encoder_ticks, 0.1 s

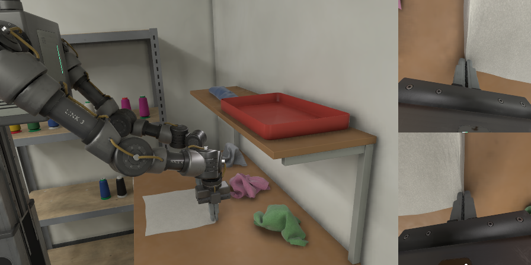R joints 37 0 -24 42 -46 -71 -25, 569 -125 13, 1 0 -100, 100 -2 1, 2. L joints 32 -7 -16 48 -15 -79 -59, 573 107 13, 0 0 -100, -100 1 0, 2. Torso joints 944. Base. Camera 358 -959 592, 20 93 -30, 97 -23 -7
2474,2043,1780,2524,1519,1239,1766,2,2410,1973,1868,2589,1880,1145,1374,2,944,0,0,2048

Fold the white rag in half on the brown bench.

2473,2043,1777,2522,1521,1241,1765,5,2410,1973,1866,2584,1880,1149,1374,5,944,0,0,2048
